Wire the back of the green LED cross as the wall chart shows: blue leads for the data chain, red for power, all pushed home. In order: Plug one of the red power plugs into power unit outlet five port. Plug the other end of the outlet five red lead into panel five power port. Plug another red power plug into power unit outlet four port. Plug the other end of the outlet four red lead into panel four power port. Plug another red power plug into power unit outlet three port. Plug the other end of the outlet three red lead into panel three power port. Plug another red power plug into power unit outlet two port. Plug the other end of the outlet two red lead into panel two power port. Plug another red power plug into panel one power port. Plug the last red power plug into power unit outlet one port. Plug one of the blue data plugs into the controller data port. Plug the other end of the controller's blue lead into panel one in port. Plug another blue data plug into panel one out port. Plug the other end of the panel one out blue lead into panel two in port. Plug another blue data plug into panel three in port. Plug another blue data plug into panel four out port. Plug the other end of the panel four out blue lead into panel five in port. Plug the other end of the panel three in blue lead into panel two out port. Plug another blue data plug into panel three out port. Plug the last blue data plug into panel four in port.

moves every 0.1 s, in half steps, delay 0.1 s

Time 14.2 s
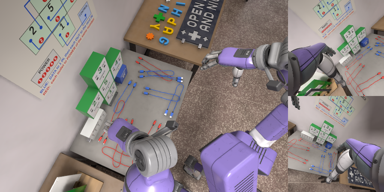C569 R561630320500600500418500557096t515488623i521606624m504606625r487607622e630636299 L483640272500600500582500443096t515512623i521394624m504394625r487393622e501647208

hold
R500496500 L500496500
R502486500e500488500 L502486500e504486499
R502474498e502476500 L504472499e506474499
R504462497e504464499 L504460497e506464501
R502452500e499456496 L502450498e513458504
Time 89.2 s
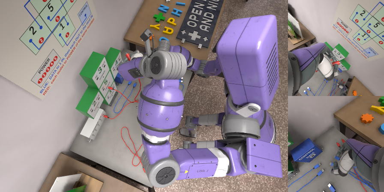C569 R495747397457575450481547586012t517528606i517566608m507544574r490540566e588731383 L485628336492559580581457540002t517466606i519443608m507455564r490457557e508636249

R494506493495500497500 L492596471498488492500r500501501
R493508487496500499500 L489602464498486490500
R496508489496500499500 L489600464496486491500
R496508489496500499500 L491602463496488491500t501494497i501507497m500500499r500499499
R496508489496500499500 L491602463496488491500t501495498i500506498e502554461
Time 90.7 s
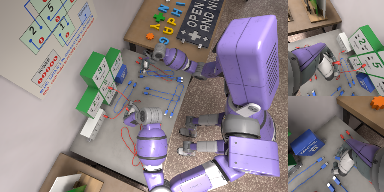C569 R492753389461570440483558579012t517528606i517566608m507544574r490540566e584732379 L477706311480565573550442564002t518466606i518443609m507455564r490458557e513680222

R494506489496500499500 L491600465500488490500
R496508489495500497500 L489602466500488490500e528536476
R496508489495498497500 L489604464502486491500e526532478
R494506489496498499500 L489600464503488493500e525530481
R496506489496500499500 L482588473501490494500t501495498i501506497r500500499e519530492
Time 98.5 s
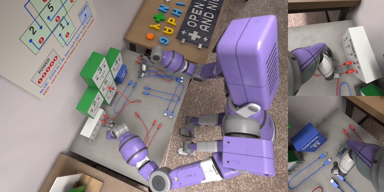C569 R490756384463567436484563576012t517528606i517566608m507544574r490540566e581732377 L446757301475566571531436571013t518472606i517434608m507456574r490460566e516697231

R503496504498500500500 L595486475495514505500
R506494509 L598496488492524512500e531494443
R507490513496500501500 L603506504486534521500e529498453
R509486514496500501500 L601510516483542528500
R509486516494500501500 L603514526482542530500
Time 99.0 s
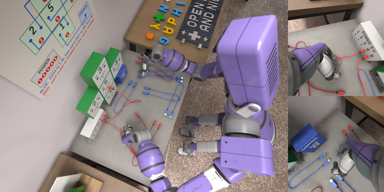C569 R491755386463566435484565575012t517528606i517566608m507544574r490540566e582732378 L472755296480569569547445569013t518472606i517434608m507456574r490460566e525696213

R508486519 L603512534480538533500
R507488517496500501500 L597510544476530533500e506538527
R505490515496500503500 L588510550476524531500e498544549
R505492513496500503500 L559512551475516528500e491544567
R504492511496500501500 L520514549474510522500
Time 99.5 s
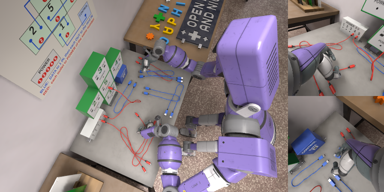C569 R493752390462563432483567572012t517528606i517566608m507544574r490540566e582731380 L498758305479577561579477557013t518472606i517434608m507456574r490460566e529705217

L473518550470500512500
L438518545470492504500
L436514537477492498500e470498575
L456508523485494499500e479492549
L478504511492496500500
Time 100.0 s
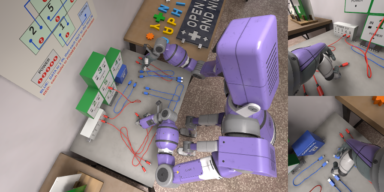C569 R493751391462562431483569571012t517528606i517566608m507544574r490540566e582731381 L491762316472587541581498559013t518472606i518434608m507456574r490460566e523710238

hold
hold
hold
L495518505502498500500
L489534515
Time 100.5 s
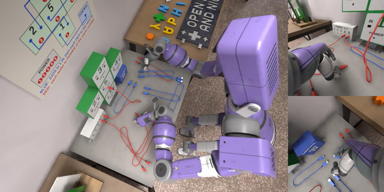C569 R493750391462562431483569571012t517528606i517566608m507544574r490540566e582731381 L488763317471588537580500561013t518472606i518434608m507456574r490460566e522710241

L487542519500498500500
L487540517500496500500
L492534512
L495524507e500504512
L496512503
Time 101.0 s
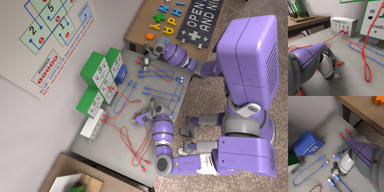C569 R493751391462562431483569571012t517528606i517566608m507544574r490540566e582731381 L485772321471588537578500563013t518472606i518434608m507456574r490460566e524714247

hold
L500502500
hold
Lt500497500i500503500
Lt500495500i500505500
hold
Li501505500
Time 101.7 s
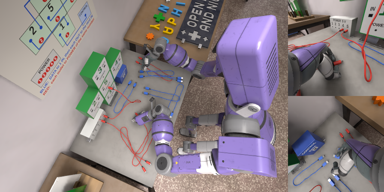C569 R493750391462562431483569571012t517528606i517566608m507544574r490540566e582731381 L485774321471588537578500563009t518470606i518436608m507456574r490460566e524713247

Li501505500
Lt500499500
Lt499498500i500505500
Lt500500499i500501499
Lt500497498i501504498m500500498r500500498
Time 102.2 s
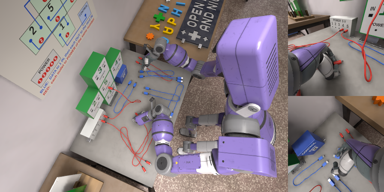C569 R493750391462562431483569571012t517528606i517566608m507544574r490540566e582731381 L485774321471588537578500563003t518467606i519442608m507456574r490460566e524713247

Lt500493496i501506496m500500497r500500497
Lt500495498i500504498m500500497
Lt500497499i500503499m500500497r500500497
L500498500m500500497r500500497
L500488500m500500497
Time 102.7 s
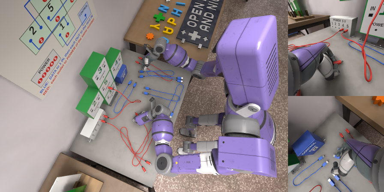C569 R493750391462562431483569571012t517528606i517566608m507544574r490540566e582731381 L485774321471588537578500563001t518466605i519443607m507456571r490460563e524714247

L500474500t500498499m500500497r500500497
L500460502
L498454502i501504498m500500497r500499498
L498460500498502500500
L500474500e489486498
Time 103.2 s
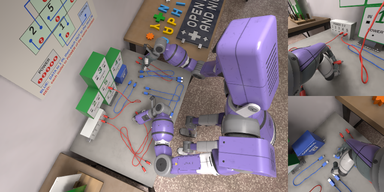C569 R493750391462562431483569571012t517528606i517566608m507544574r490540566e582731381 L485767322471588537578499563002t518466606i518443608m507456566r490459559e522712246

L500490500500500500500r500499499
hold
hold
hold
R502496508 L523494493509490496500
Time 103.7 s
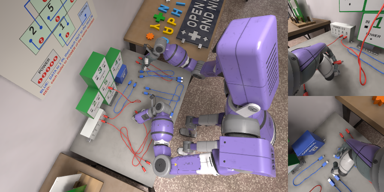C569 R493750391462562431483569571012t517528606i517566608m507544574r490540566e582731381 L485763322471588537578500562002t518466606i519443608m507456565r490458557e521710246

R505492515498500500500 L546488487519480494500
R508486521496500503500 L562480485529470490500e526524478
R508486521496500503500 L562474494532466487500t500497499i500505498m500499499e536534487
R506488519496500501500 L539464521529470484500t501496498i501506497r500499499e533536514
R505492515 L512454549525476483500m500499499
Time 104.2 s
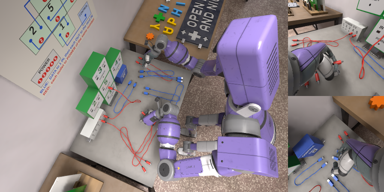C569 R495748396461560430482570569012t517528606i517566608m507544574r490540566e583730383 L498758320469582548562479576002t518466606i518443608m507455564r490458557e526715242

R502494512498500500500 L486444570521482482500t501494497i502507496m500500499
R502496508498500500500 L473440581520488480500t500495498i501506497r500500499
R502494508 L470438586520490478500t500494498i501507496e479480580
R504494507498500500500 L471438588522490477500t501494497e473466579
R504496507 L470438586523488481500t501493497i501508496e476462574
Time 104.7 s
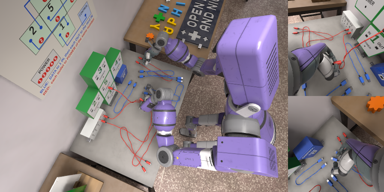C569 R496746398461558429482571568012t517528606i517566608m507544574r490540566e582729385 L493743340476576560545454577002t518466606i519443608m507455563r490457556e526716259

R502496508498500500500 L468438584523490483500t501492497i501509496e484462573
R502496508 L470440582523490483500e483456567
R502494508 L470440582523490483500e473436557
R503496505498500500500 L467444580522492485500e466422546
R503496505 L463456571520494488500e469422537
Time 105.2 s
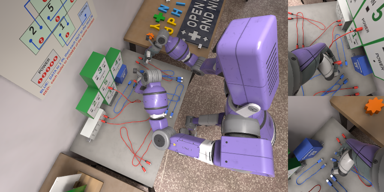C569 R496745400461557428482572567012t517528606i517566608m507544574r490540566e582728386 L485727363481566572528433569001t518466606i518444608m507455563r490457556e520704277

L454476554514496491500e475430529
R500498502 L447494541507498496500e483438526
L441510530504498499500e489444527
L442516524e496450529
L454512515e501464526
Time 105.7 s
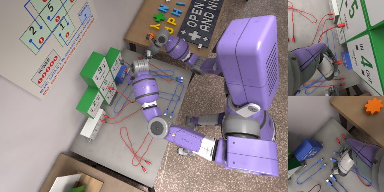C569 R497745401461557428482572567012t517528606i517566608m507544574r490540566e582728386 L472723376482561577522426563001t518466606i518444608m507455563r490457556e515686286

L471510508e504478520
R500500500 L484506503
Lt501494498i501506496
Lt501497499i501504498
Lr500500501
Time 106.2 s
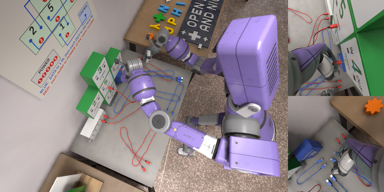C569 R497745401461557427482572567012t517528606i517566608m507544574r490540566e582728386 L467725378482561578522426563002t518466606i518444608m507455563r490457556e515680291

Li501504497m500500501
hold
R502500498 L502500498 B501499500
R507500494 L507500493 B503497500
R513500491 L512500489 B506495500
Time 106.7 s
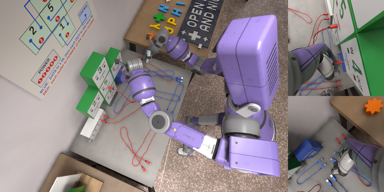C569 R497744401461557428482572567012t517528606i517566608m507544574r490540566e582728386 L467725378482560578523426563002t518466607i519443608m507455564r490457557e515680291

R514500489 L514502487 B509495500
R512502487 L512502487 B509495500
R510502488 L510502488 B507495500
B504497500
R506498499
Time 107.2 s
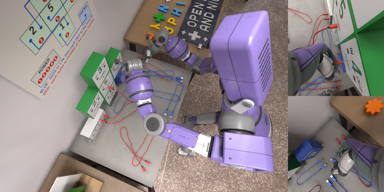C569 R496745401461557428482572567012t517528606i517566608m507544574r490540566e582730388 L467725378482561578523426563002t518466607i519443608m507455564r490457557e510683289

hold
hold
hold
L500500500
hold
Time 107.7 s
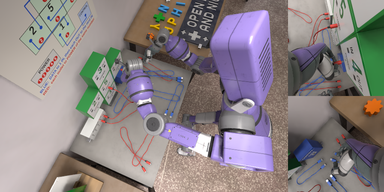C569 R497744401461557427482572566012t517528606i517566608m507544574r490540566e582730388 L467725378482561578523426563002t518466607i519443608m507455564r490457557e510683289

hold
hold
L494500501
L488502500e499488504
L484500503e497484507
L489500504e500486508
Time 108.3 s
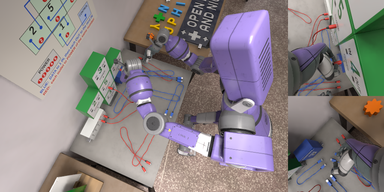C569 R497744401461557428482572567012t517528606i517566608m507544574r490540566e582730388 L465725378482561578522426563002t518466607i519443608m507455564r490457557e510682289

L493500504e501492506
Lt501495498e500494502
Li501505498
Lt502493497i501506497m500500499
L498500502500498500500t502491496i501509496
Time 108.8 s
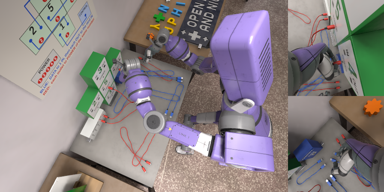C569 R497744401461557427482572567012t517528606i517566608m507544574r490540566e582730388 L464725378482561578522426563002t517466606i519443607m507455564r490457557e509680290

Lt503485492i503514492m500500501
L496500503500496500500t503479487i504519487m500500501e501490504
L491500504500494498500t504479487m499500500e502484512
L485498505499494496500i505520486m500500499r500500499e504480520
L483498506497496496500e507482523
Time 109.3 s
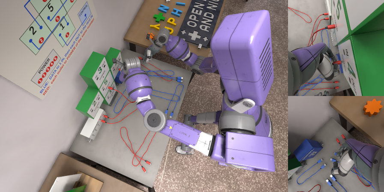C569 R497744401461557428482572567012t517528606i517566608m507544574r490540566e582730388 L464725379480561577520426564001t517465606i519443608m506455564r490457557e510678291

L481498506497494496500m500500499e509480527
L481498506497492495500e512478530
L480496504496492493500
L486496503500498498500
L485498499503504505500
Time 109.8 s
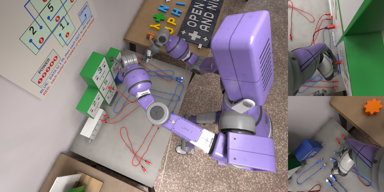C569 R497744401461557428482572567012t517528606i517566608m507544574r490540566e582730388 L462725380480564574512427567000t516464605i518443608m506455563r490457556e512674297

L485500499504508509500
L486502501504508509500
L486502503501502504500
L489500504497496496500
L489500504497496495500
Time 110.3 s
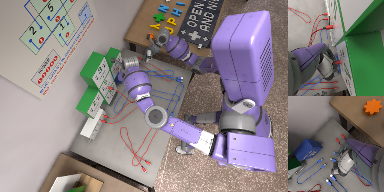C569 R497744401461557428482572567012t517528606i517566608m507544574r490540566e582730388 L462725379480561576519426565000t516464605i518443608m506455563r490457556e510675294

hold
L488500502
hold
hold
L496500499503502504500
L504502497504506507500
